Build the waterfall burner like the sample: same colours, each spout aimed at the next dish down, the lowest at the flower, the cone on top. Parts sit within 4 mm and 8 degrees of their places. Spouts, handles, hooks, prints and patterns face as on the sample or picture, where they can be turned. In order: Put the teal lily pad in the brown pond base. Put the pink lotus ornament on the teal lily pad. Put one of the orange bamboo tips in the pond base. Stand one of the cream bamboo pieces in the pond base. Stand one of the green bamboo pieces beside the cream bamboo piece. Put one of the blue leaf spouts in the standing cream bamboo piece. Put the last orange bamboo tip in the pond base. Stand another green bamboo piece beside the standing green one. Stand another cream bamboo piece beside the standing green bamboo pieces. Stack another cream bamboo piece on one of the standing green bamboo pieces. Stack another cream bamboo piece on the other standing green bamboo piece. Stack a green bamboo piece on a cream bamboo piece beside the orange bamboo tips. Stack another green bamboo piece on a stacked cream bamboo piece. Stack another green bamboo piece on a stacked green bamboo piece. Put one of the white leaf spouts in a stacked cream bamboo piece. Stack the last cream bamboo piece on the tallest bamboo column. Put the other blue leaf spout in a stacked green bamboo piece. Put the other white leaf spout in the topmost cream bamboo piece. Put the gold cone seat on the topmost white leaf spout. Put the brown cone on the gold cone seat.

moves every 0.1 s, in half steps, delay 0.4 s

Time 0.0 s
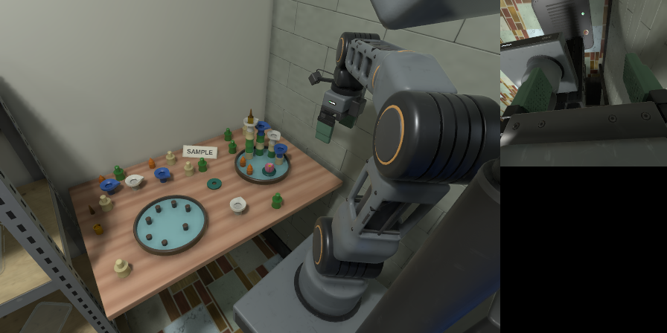C540 R559594396499600500573501568094e553540312

hold
B505500497
B518500491
B535499483
B547499476
B551499475
B548499477
B538499481
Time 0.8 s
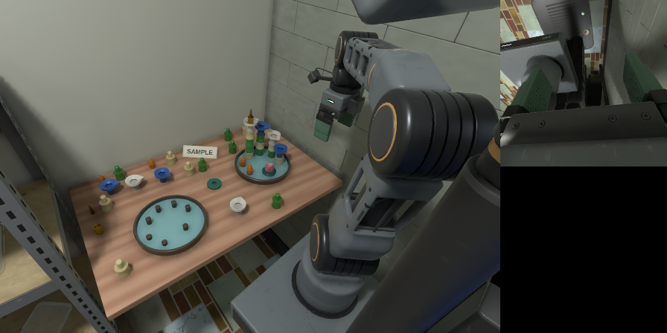C540 R556594401499600500575501566094e548540317

B521500490
hold
hold
hold
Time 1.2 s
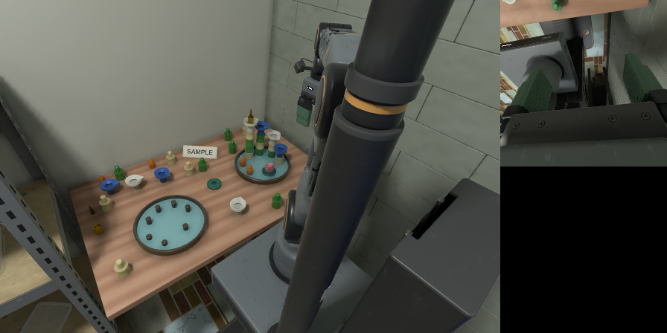C540 R549594417500600499579501561094e535540333

hold
hold
hold
R483508504500500500475
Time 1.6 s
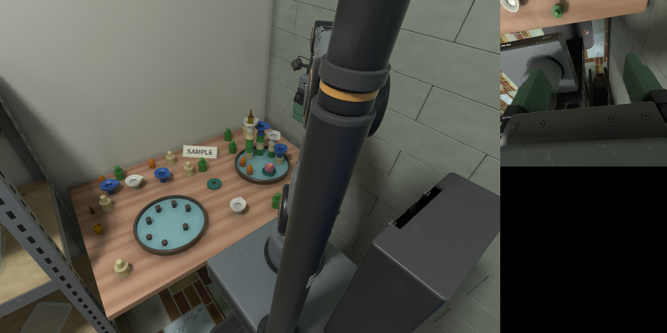C540 R548594418499600500579501561094e534540335

R464520508
R444544512
R431564514
R423578515
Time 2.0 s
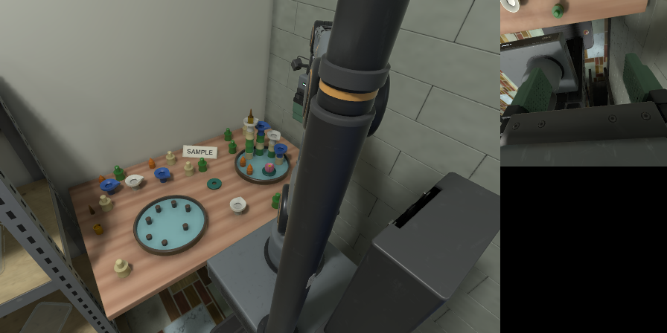C540 R547594418499600500580501561094e535540335

R420582515
R420584515
R420584515
R420582515
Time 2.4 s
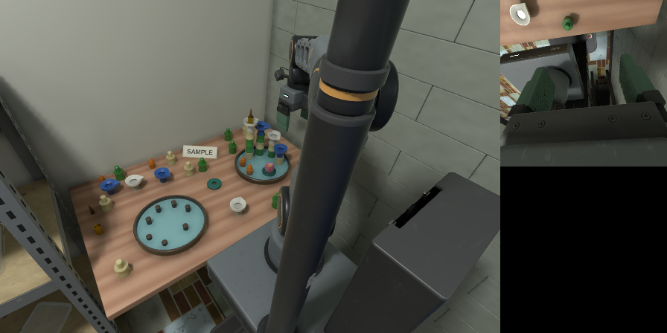C540 R534606420500600499580500561075e538539338

R420584515
R419586516
R420584515
R422582516
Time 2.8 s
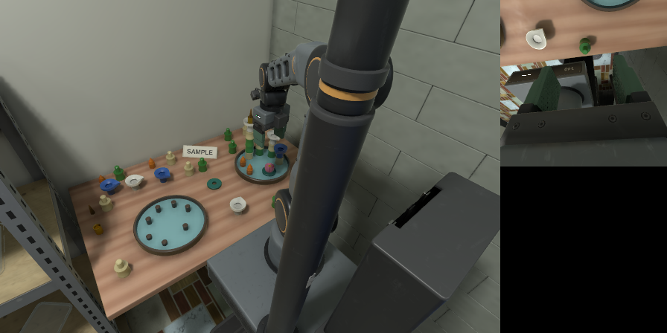C540 R517624423500600499580500560069e537538349

R420584515
R419584516
R420584515
R426580515
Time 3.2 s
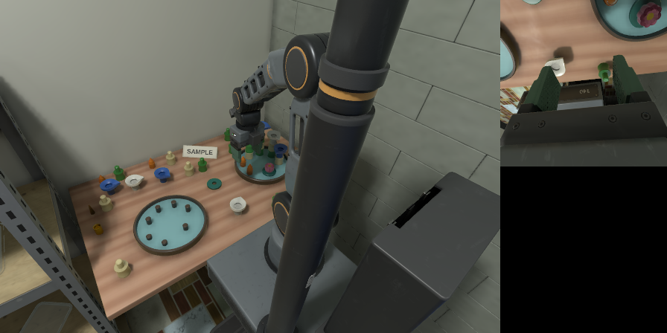C540 R501641426501600499580500560069e530540366

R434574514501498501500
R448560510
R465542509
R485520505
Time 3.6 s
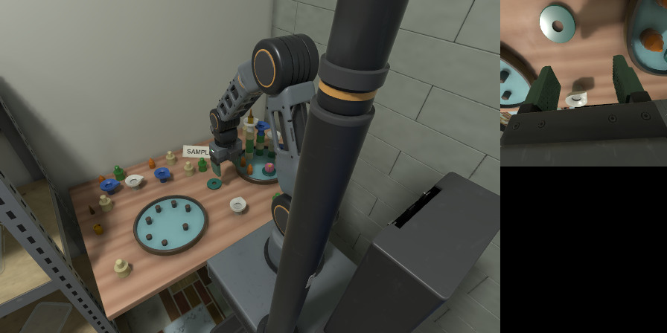C540 R485658428501600499580500560069e517547381

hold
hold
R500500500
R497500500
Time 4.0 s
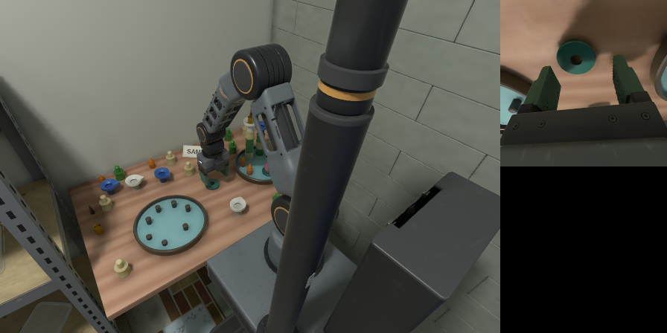C540 R477668430501600500579500561069e510552387

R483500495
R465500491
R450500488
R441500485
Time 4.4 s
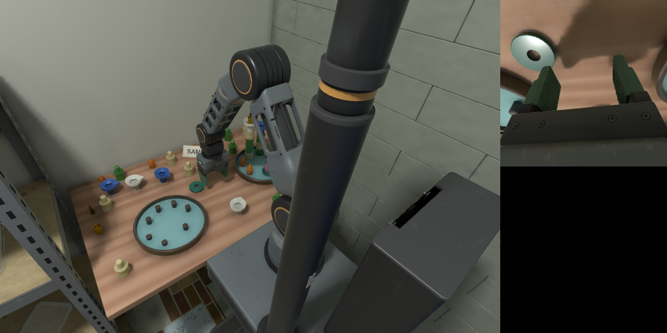C540 R477668430500600500579500561069e510552387

R448500486501500501500
R465500491
R483498495
hold
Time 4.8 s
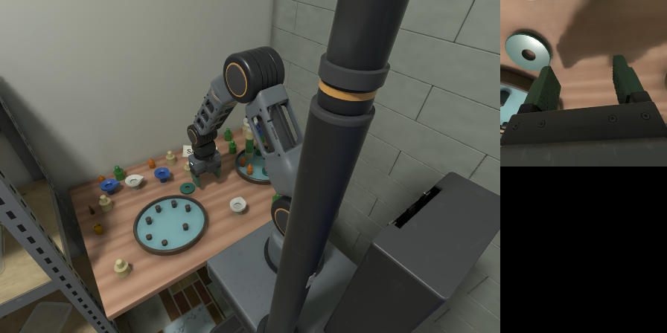C540 R467668427500600500579500561069e505554386

hold
R500500500
R497502500500504500500
R480502496500516500500
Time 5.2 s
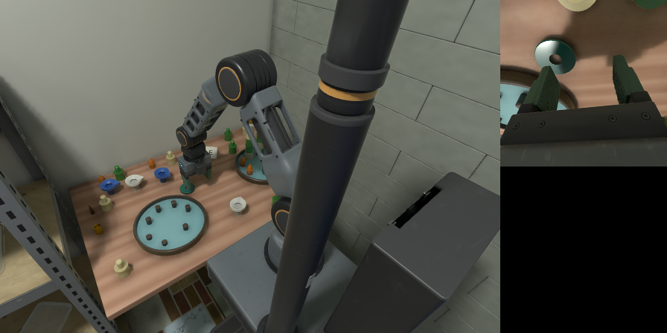C540 R463668426500600500579500561069e503555386

R464500489499528501500
R458498490499534501500
R463500491500534500500
R477500496500522500500
hold
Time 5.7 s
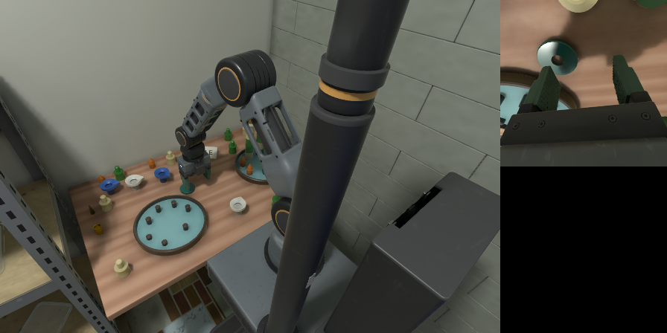C540 R460668425500600500584500555069e501556385

hold
hold
R501506496
R502512494
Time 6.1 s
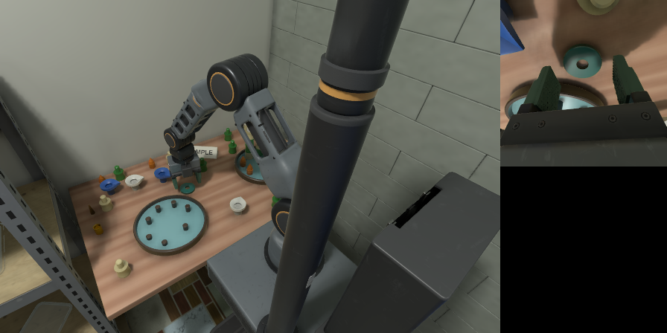C540 R454668424500600500593500538069e498557385

R502526494
R501534499500500500477
R500528500
R500514500
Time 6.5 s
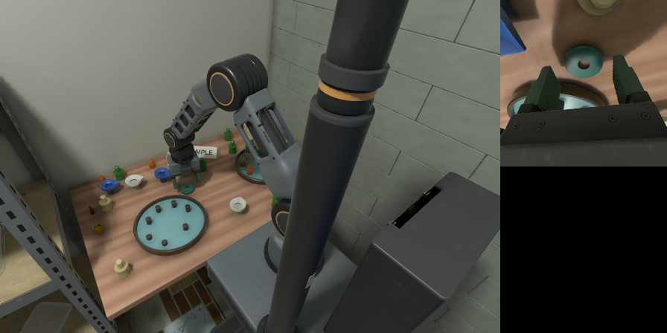C540 R454669423500600500593500538069e498557385

R500504500
hold
hold
hold
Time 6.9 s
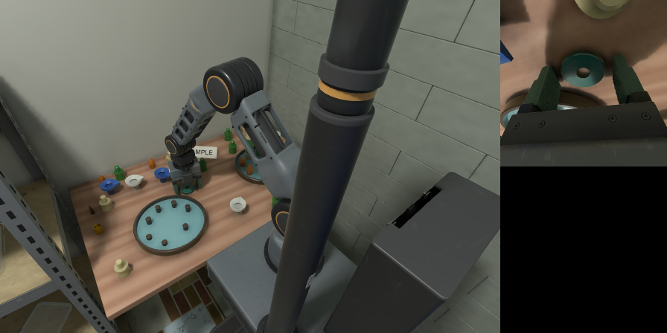C540 R454674423500600500593500538069e496560387

hold
R500500500500500500492
hold
hold
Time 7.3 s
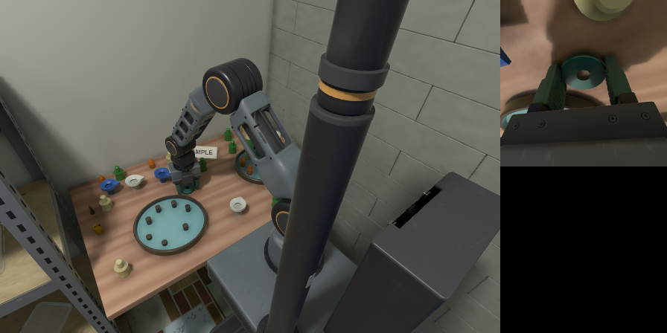C540 R454674423500600500593500538051e496560387

R500480500
R501460499
R503440487500494500500
R504434471500486500500
R505448449500480500500
R508474430499476499500
R510492413499470499500
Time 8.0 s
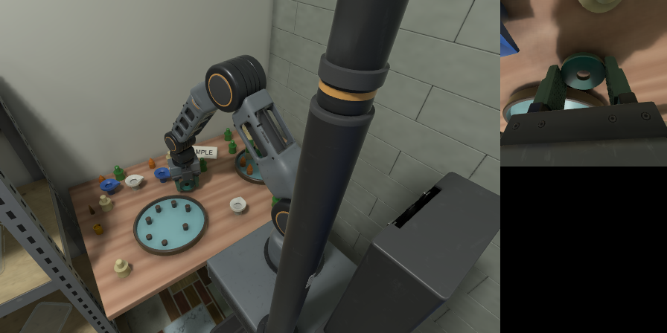C540 R454667422500600500592500539051e499556384

R511498403500464500500
R512500399500462500500
R512502401500464500500
R511504409499470499500
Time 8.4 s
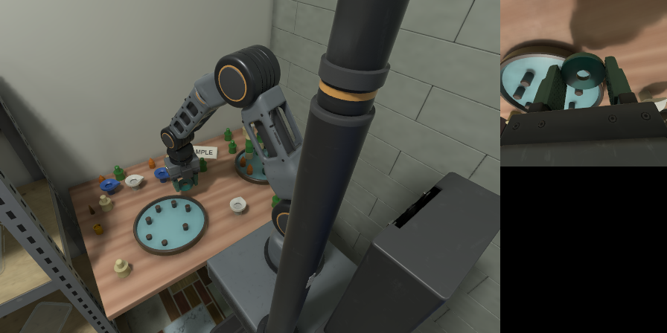C540 R456660409500600500584500555051e504549375

R509504417497476500500
R506506439499484501500
R503508460500492500500
R502504480
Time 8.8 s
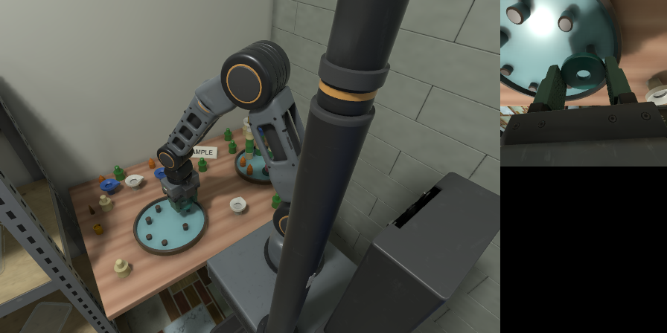C540 R459660388500600501567500574051e508545365

R501502493
hold
hold
R501506499
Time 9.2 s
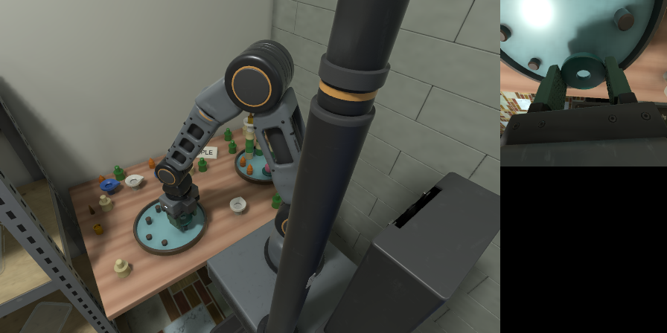C540 R460662379500600500561500579051e508544361

R504514496
R504520496
R501522499
R501522501
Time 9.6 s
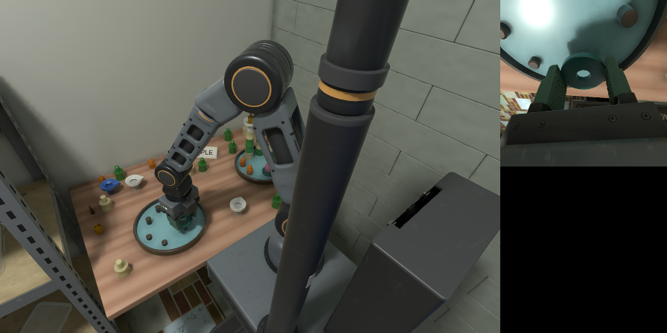C540 R460662378500600500562500579051e508544361

R501522501
R500522500
R500520500
R500516500
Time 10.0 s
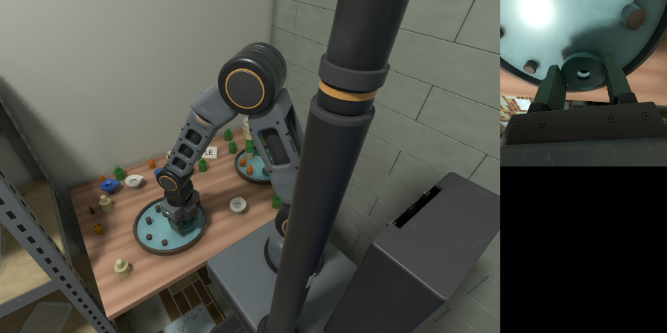C540 R461666378500600500562500579051e505546362

R500512500
hold
hold
R500502500500500500512
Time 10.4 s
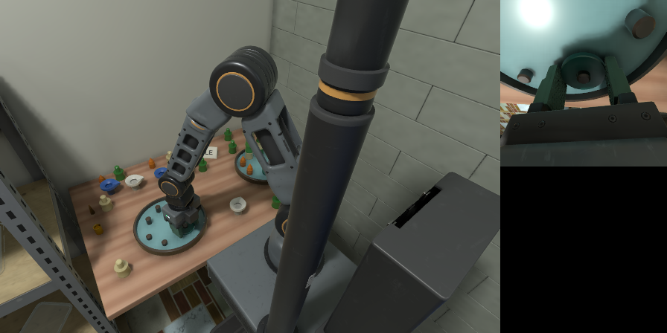C540 R461671378500600500562500579051e502547364

R500500500
hold
hold
hold
hold
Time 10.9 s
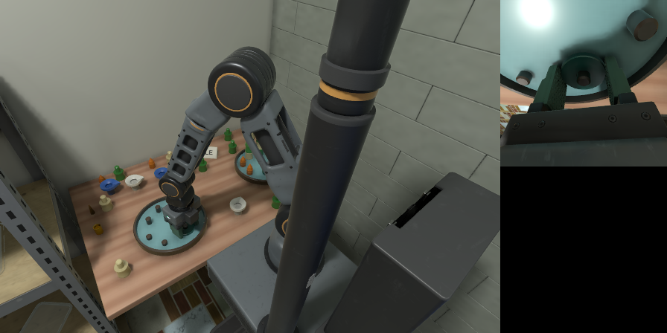C540 R461671378500600500562500579051e501548364

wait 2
R500476500500500500487
R500450500500498500500
R503422503
R506404511501496501500
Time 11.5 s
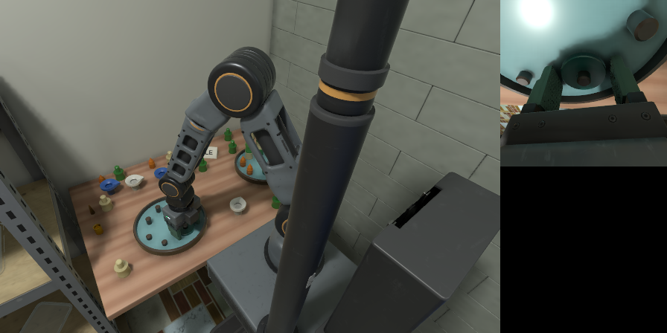C540 R461671378500600500562500579063e501548364

R513400530501492501500
R522406551501488501500
R530426572503486503500
R538442587503486503500
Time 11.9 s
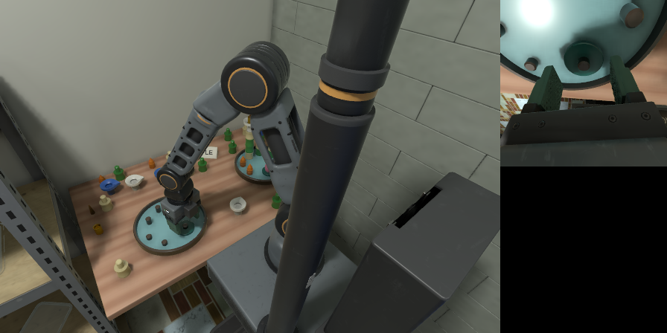C540 R461659378499600500561500580054e513542360

R543456594503486503500
R542464598504484504500
R545466601504482504500
R545466601504482504500
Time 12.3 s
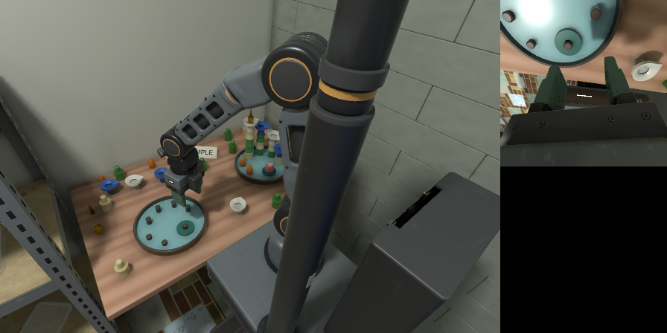C540 R466641390497600502553500585050e527539357

R545468601503482505500
R543468599503482505500
R543468599503480505500
R543468599503478505500
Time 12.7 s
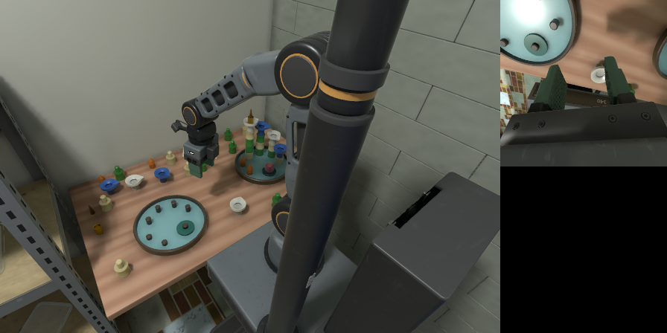C540 R475633410493600503543501590050e530539359

R543468599503478505500
R543466599503480505500
R543466599503480505500
R544468598503478505500
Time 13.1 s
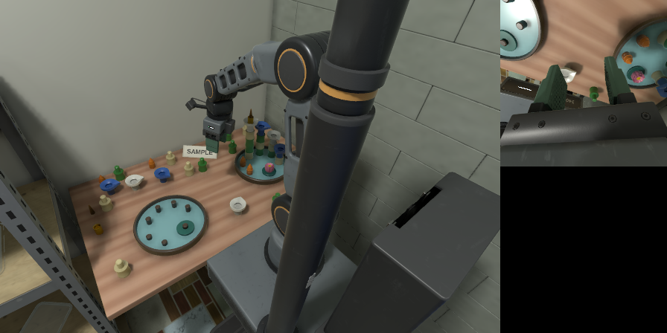C540 R483626430488599503530501595050e529540365

R543468597500478506500
R543468597500480506500
R543466597502480507500
R543468597502480507500
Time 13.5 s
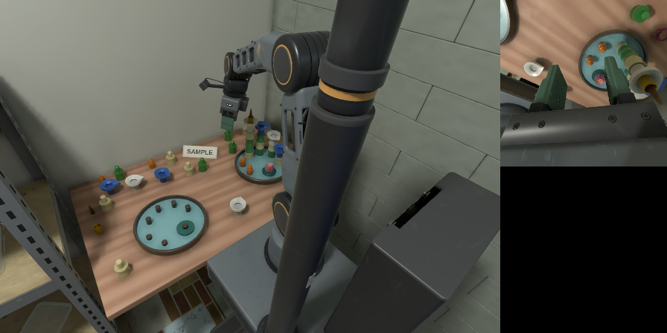C540 R492619451483598502515500599050e528543377

R543474597500480506500
R541488595500480506500
R536516583500482506500
R527546564500484506500
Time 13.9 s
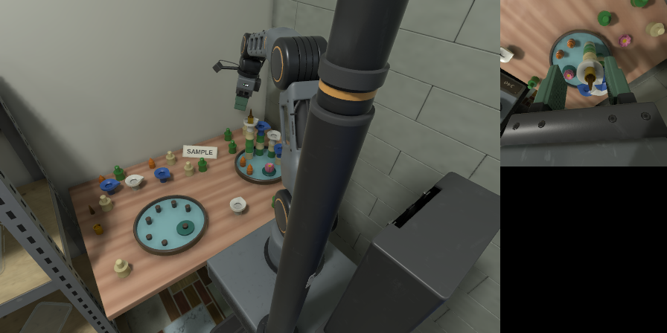C540 R500612471478597500499500600050e529550392

R514580539500484506500
R505600518500484506500
R500610503499484504500
R499612499499484504500
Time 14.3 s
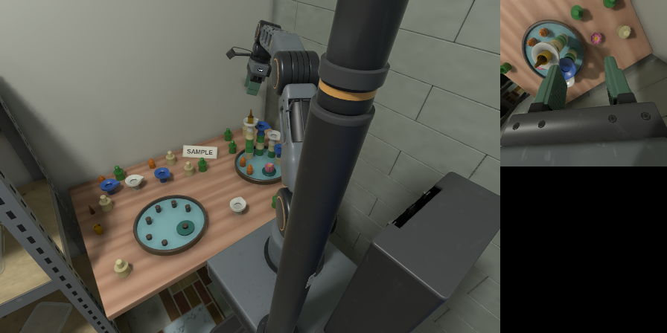C540 R508612490474596496485500599050e531564409

R499612499499486504500
R499612499499486504500
R499602499499488504500
R499594499499490504500
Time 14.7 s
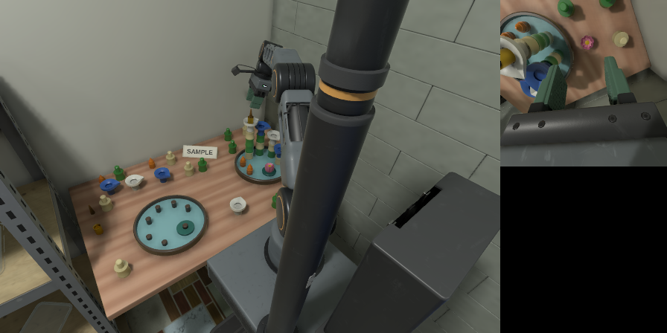C540 R509632493471595492474500596050e532571415

R500574500500494503500
R500552500
R500524500500498500500
hold
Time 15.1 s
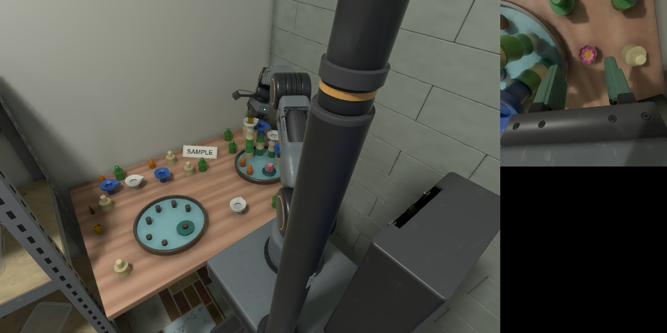C540 R509655493469594488464500593050e532580420

hold
hold
hold
R497504503
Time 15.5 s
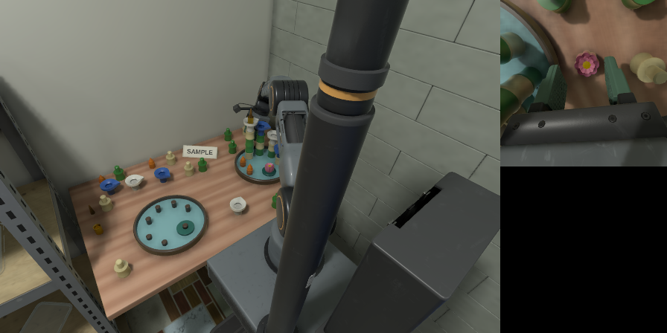C540 R509664493468594487462500592050e532584422

R496512504
R497522503
R499526501
R500530500
R500528500500500500481
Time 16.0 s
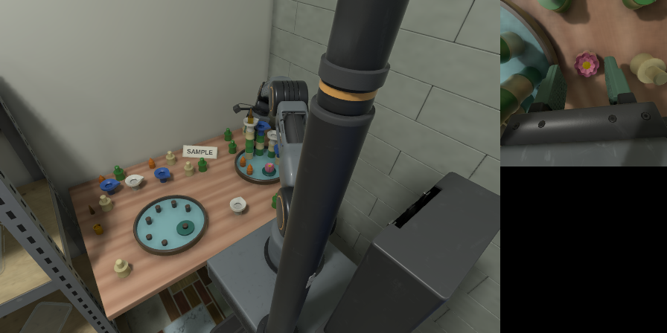C540 R509665493468594487462500592050e531585423

R500520500
R500512500
hold
hold
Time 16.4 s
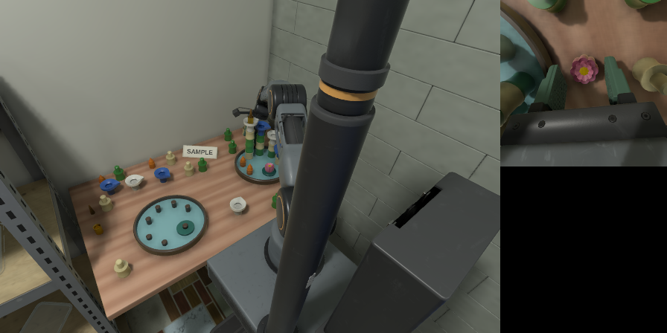C540 R509670494468594487462500592050e531588424

hold
hold
hold
R500476500500500500497
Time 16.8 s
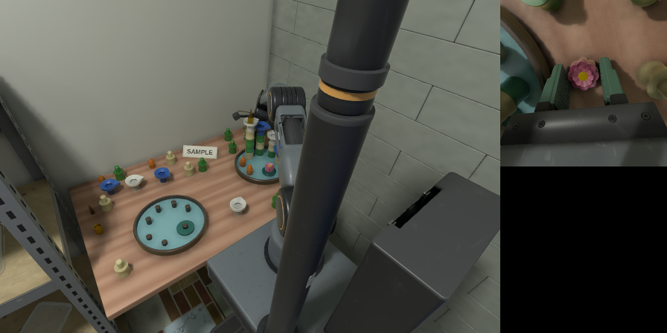C540 R509673494468594487462500592034e531589424

R500448500
R500418500
R500400500
R500388500
R500386500
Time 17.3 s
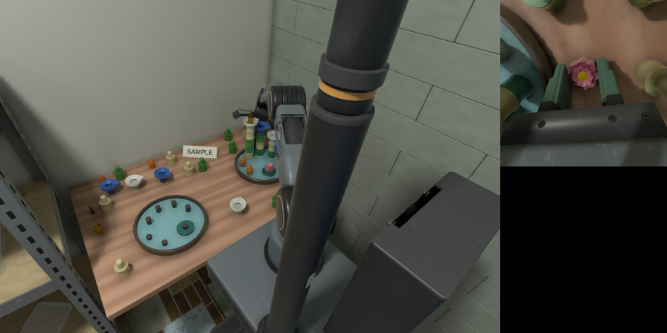C540 R509667494468594487462500593034e531586423

R500384500
R500384500
R500388497500498500500
R498388493
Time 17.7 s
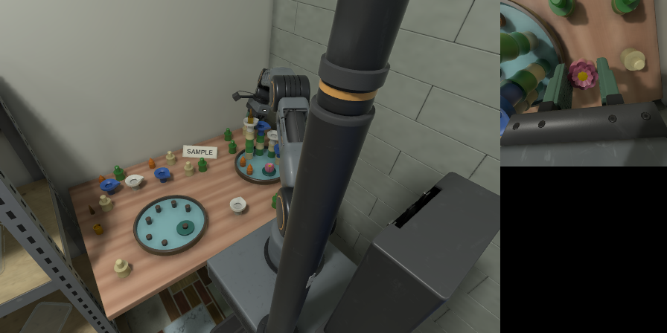C540 R509645494468594487462500592034e532577419

R490402478
R483424459
R470456434500498500500
R463484414
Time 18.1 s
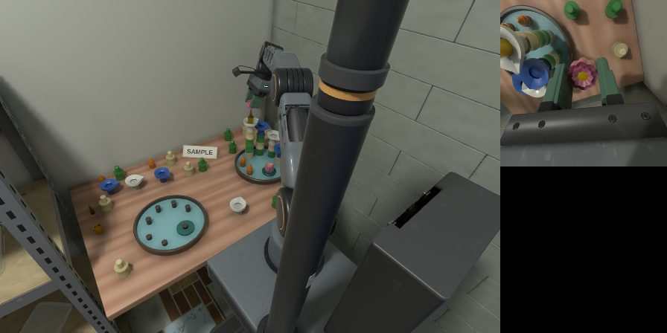C540 R509621493468594487461500592034e532572415

R457500401500498500500
R457504395500498500500
R455504394499496501500
R455504397
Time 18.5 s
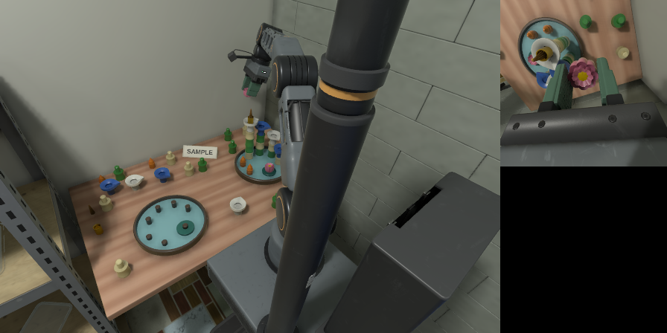C540 R503611480468594487460500592034e530558403

R455502397499498499500
R454502395499498499500
R454502392
R455504394499498501500
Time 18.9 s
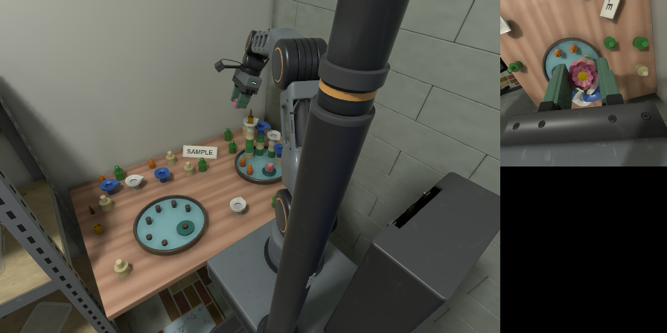C540 R494612458468594486459499591034e529546385

R455504397500496500500
R455502397
R454502395499498501500
R454502392499498501500
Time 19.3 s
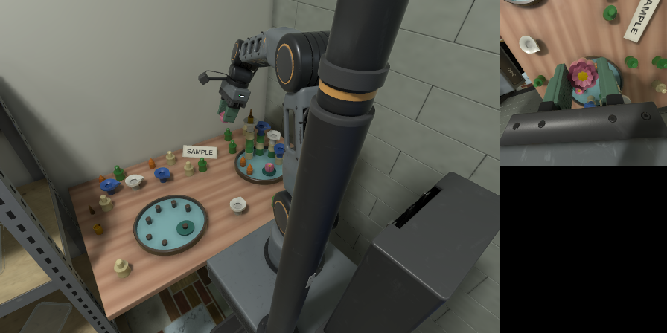C540 R485613436469594486458500591034e530540368

R454502395
R454504395499496501500
R452506394
R454510398
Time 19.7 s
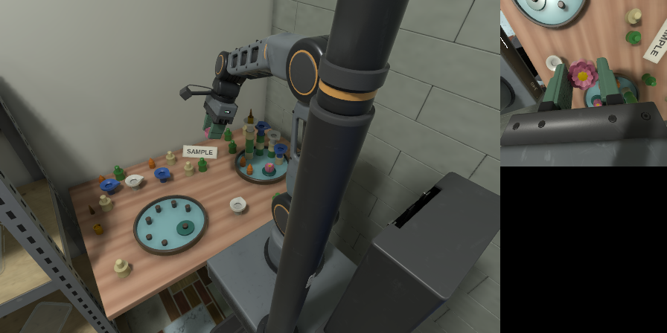C540 R476613414469594486456499590034e535538354

R456528402
R461550415499498501500
R471578439
R481598467497498500500
